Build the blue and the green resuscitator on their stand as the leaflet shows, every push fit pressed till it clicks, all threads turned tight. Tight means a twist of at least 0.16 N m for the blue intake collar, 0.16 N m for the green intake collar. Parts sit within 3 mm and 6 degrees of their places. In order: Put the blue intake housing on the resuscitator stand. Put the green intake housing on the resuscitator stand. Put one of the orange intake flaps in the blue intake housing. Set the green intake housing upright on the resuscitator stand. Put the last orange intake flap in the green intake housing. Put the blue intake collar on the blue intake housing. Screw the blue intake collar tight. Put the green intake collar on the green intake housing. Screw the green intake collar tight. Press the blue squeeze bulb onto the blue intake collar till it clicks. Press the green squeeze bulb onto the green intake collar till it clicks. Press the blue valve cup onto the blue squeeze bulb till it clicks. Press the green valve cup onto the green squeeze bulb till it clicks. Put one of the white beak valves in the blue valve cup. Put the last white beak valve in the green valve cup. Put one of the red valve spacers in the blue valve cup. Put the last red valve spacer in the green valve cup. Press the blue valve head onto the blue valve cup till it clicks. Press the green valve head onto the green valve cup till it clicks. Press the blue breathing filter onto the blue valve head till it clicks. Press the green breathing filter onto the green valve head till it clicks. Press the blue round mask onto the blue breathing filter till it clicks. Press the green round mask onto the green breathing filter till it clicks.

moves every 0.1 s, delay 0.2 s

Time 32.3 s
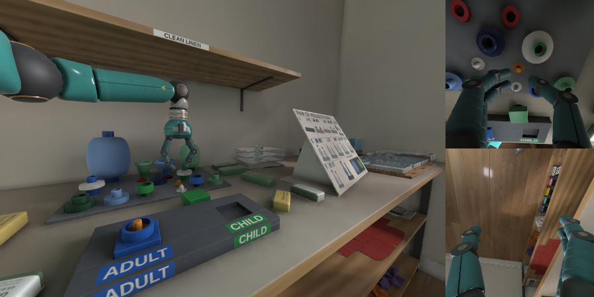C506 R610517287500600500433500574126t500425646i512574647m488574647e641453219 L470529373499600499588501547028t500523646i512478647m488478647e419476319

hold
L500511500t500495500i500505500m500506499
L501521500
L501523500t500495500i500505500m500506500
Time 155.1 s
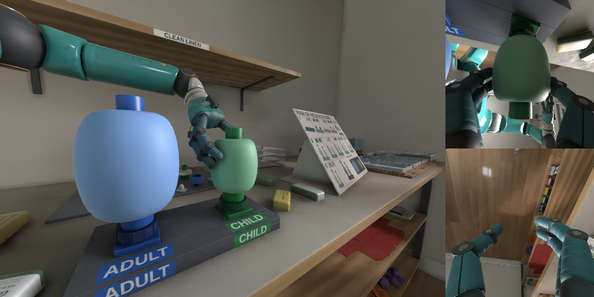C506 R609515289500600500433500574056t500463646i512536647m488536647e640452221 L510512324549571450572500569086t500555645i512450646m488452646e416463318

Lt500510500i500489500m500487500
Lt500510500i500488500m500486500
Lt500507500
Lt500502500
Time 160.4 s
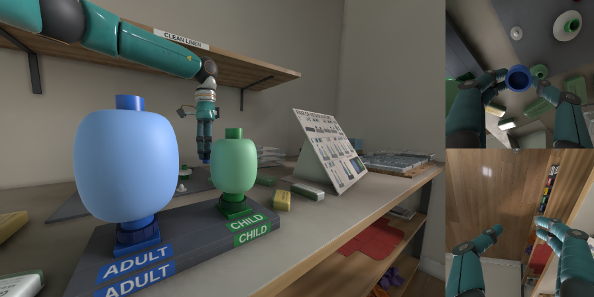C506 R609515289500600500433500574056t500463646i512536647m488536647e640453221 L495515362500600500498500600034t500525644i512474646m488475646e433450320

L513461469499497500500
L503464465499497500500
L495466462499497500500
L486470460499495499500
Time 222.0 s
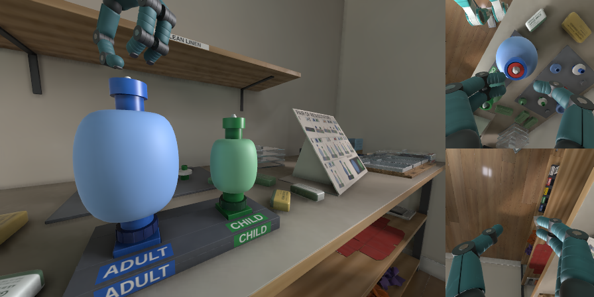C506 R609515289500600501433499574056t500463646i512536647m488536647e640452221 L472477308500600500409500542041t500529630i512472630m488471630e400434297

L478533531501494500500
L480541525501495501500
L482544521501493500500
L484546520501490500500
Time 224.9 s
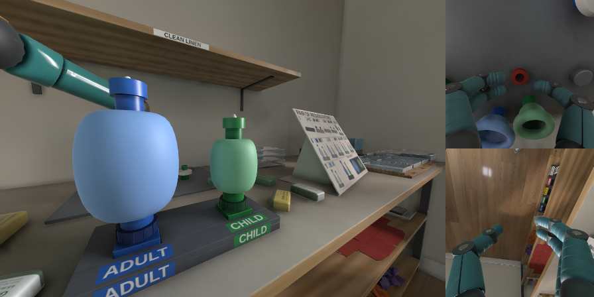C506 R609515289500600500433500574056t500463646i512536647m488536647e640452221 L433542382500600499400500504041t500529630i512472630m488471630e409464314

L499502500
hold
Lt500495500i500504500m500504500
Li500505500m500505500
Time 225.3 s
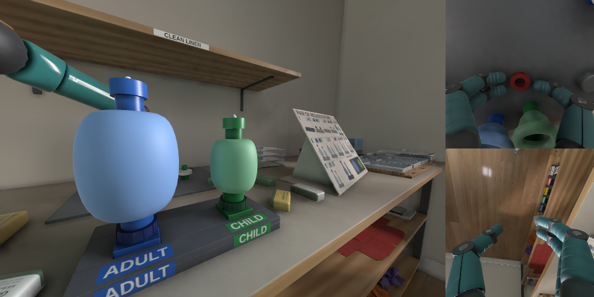C506 R609515289500600500433500574056t500463646i512536647m488536647e640453221 L433545382500600499400500504041t500529630i512472630m488471630e410466315

Lt500495500
Li500505500m500505500
Lt500498500i500505500m500505500
Lt500498500i500505500
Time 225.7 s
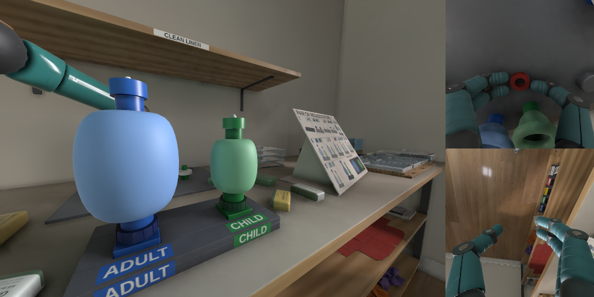C506 R609515289500600500433500574056t500463646i512536647m488536647e640453221 L433545382500600499400500504031t500524630i512476630m488476630e409466315

Lt500497499i500505500m500505500
Lt500497499i500505500m500504500
Lt500497500i500505500m500505500
Lt500501500i500501500m500500501
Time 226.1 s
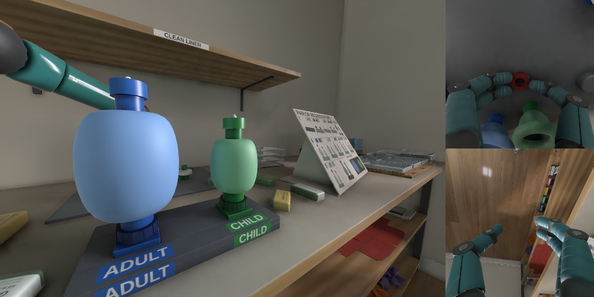C506 R609515289500600500433500574056t500463646i512536647m488536647e640453221 L433545382500600499400500504023t500522629i512481630m488481630e409466315

Lt500499499i500502499m500501499
Lt500496498i500503498m500502498
Lt500496498
Lt500495498i500504498m500504499
hold
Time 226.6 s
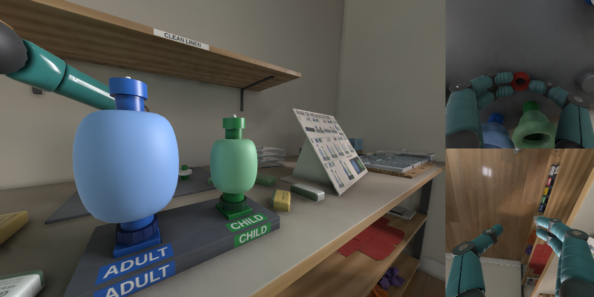C506 R609515289500600500433500574056t500463646i512536647m488536647e640453221 L433545382500600499400500504023t500522630i512482631m488482630e409466315

hold
L501492499e500492499
L501484496
L505478484500502500500
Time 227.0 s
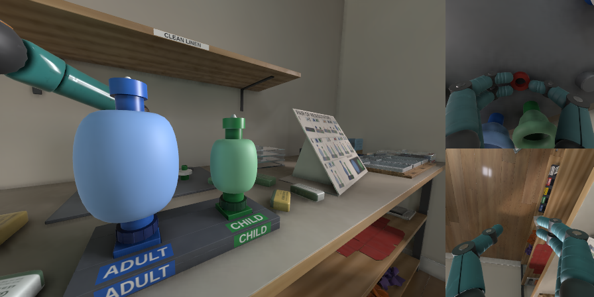C506 R609515289500600500433500574056t500463646i512536647m488536647e640453221 L433545382500600499400500504022t500522630i512482631m488482631e409466315

L509476470500504500500
L513476460500505500500
L515479454499506500500
L517480452499506500500
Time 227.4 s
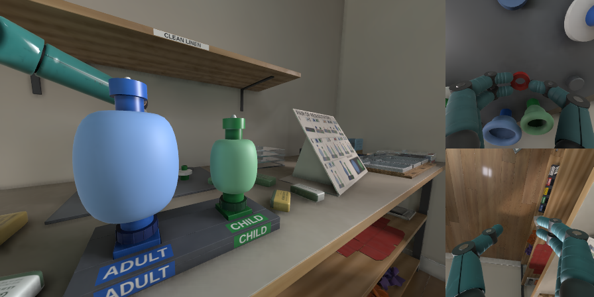C506 R609515289500600500433500574056t500463646i512536647m488536647e640453221 L436534373500600500400500508022t500522630i512482631m488482631e404459310

L517478453499506499500
L518474455499506499500
L518470457499506500500
L518466461499505500500
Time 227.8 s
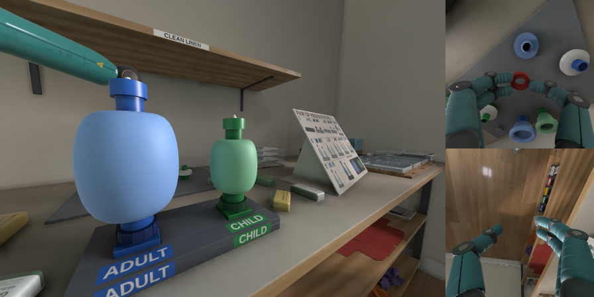C506 R609515289500600500433500574056t500463646i512536647m488536647e640453221 L443525352500600500401500517022t500522630i512482631m488482631e394453300

L518463465499504500500
L519459469499504500500
L519456473499503500500
L519455475499503500500e505485499
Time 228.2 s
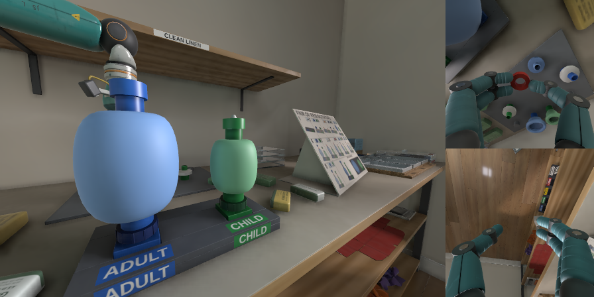C506 R609515289500600500433500574056t500463646i512536647m488536647e640453221 L451509335500600500403500524022t500522630i512482631m488482631e389449294

L519454477499503499500
L520453479499503500500
L521454481499503500500
L523455481500503500500
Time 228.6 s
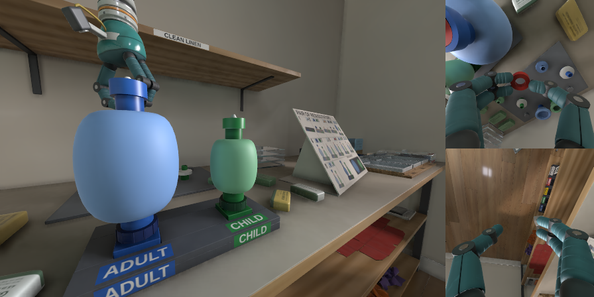C506 R609515289500600500433500574056t500463646i512536647m488536647e640453221 L459488325500600500404500528022t500522630i512482631m488482631e392443293

L526456481500503500500e523478508
L530460480499505500500e527475508
L535465480499506500500
L541479484500507500500
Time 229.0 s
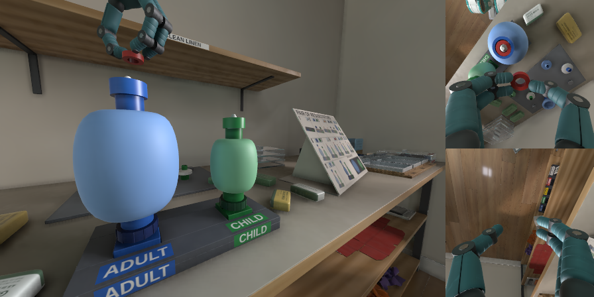C506 R609515289500600500433500574056t500463646i512536647m488536647e640452221 L470468316500600500406500533022t500522630i512482631m488482631e400434297

L545494491500508500500
L545511502500508500500
L543524513500506499500
L539532521500504499500
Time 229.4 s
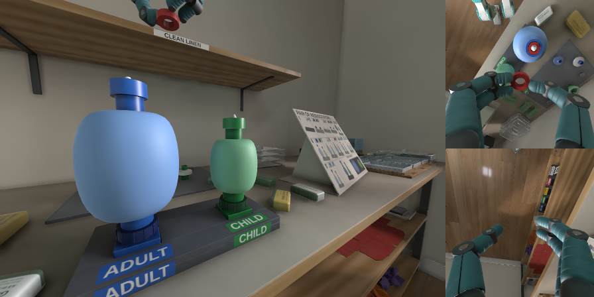C506 R609515289500600500433500574056t500463646i512536647m488536647e640453221 L489462310500600500410500544022t500522630i512482631m488482631e416425302

L534535525501504499500
L530537528
L527536529500502500500e525513513
L521530525
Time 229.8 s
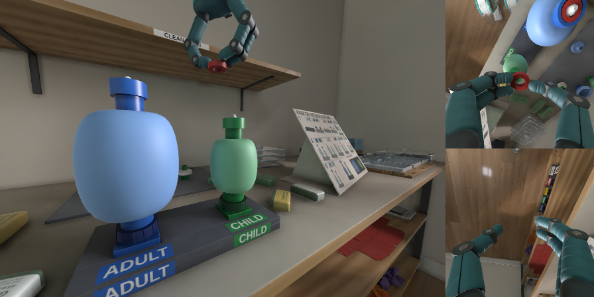C506 R609515289500600500433500574056t500463646i512536647m488536647e640452221 L505476319500600500413500550022t500522630i512482631m488482631e430429311

L515522519
L508513511501500499500
L503505504
hold
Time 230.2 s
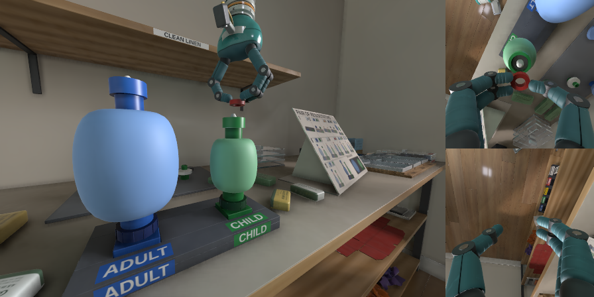C506 R609515289500600501433500574056t500463646i512536647m488536647e640452221 L514488329500600499414500551022t500522630i512482631m488482631e440434315

hold
hold
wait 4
L495501492501500500500
L492503484
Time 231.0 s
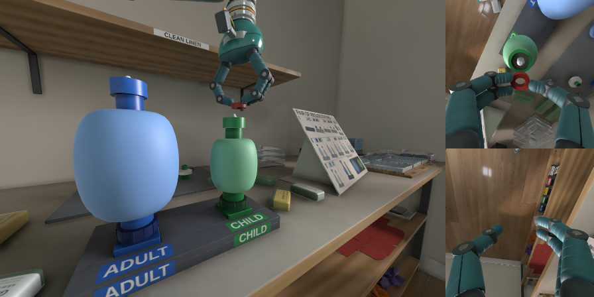C506 R609515289500600500433500574056t500463646i512536647m488536647e640452221 L514488330500600500414500551022t500522630i512482631m488482631e441434316

L493506486
L496509492
L498510498500500500500
L500510500
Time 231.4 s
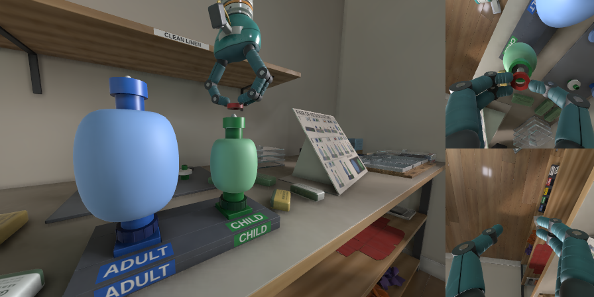C506 R609515289500600501433499574056t500463646i512536647m488536647e640452221 L512490325500600501414500551022t500522630i512482631m488482631e437434315

L500509500
L500508500
L500505500
hold
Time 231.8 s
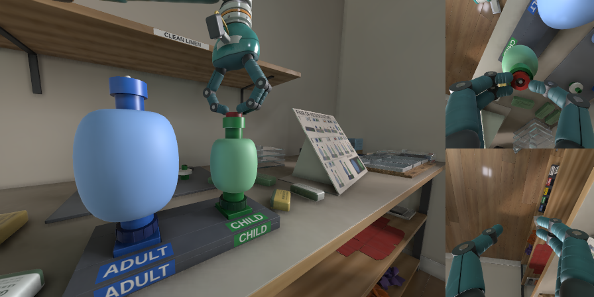C506 R609515289500600500433500574056t500463646i512536647m488536647e640452221 L511494324500600501414500551022t500522630i512482631m488482631e437436316

hold
Lt500496498i500503498m500502499
Lt500499500i500501500m500501500
Lt500501500i500499500m500499500
Lt500502500i500498500m500498500
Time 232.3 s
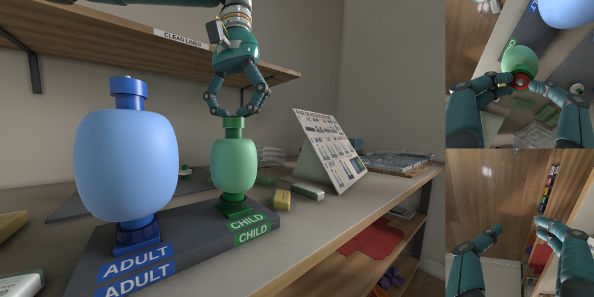C506 R609515289500600500433500574056t500463646i512536647m488536647e640452221 L511495324500600501414500551022t500522630i512482631m488482631e437436316

Lt500504500i500496500m500496500
Lt500508500i500490500m500490500
Lt500506500
Lt500503500i500494500
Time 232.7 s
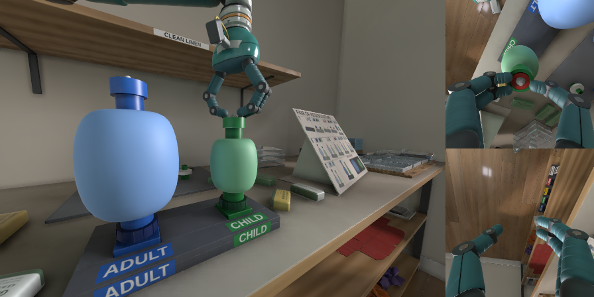C506 R609515289500600500433500574056t500463646i512536647m488536647e640452221 L511495324500600501414500551026t500524630i512480631m488481631e437436316

hold
hold
hold
hold
hold
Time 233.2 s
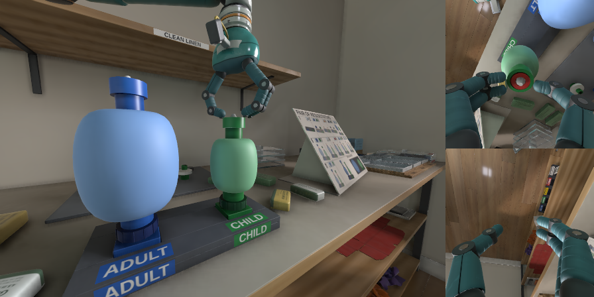C506 R609515289500600500433500574056t500463646i512536647m488536647e640452221 L511495324500600501414500551040t500529630i512472631m488472631e437436316

hold
L500485500
L500471500
L500467500
L500472499
L500484500
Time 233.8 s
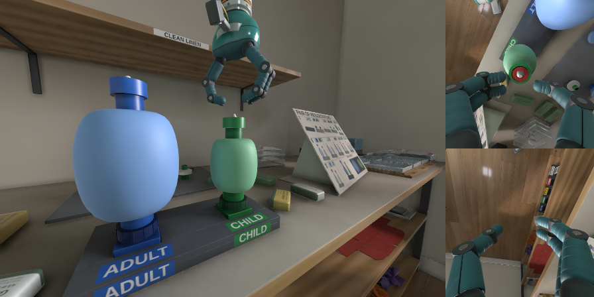C506 R609515289500600500433500574056t500463646i512536647m488536647e640452221 L511487324501600501414500551040t500529630i512472631m488472631e437434315

L500495500
hold
L500500500
hold
Lt500505505i500495505m500495505
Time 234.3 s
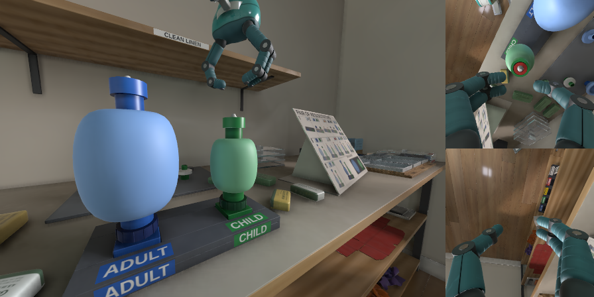C506 R609515289500600500433500574056t500463646i512536647m488536647e640452221 L511481324500600501414500551040t500529630i512472631m488472631e437431314

Lt500518514i500480514m500481514
Lt500533517i500465516m500465516
Lt500539509i500462509m500462509
Lt500528502
Li500488499m500488499
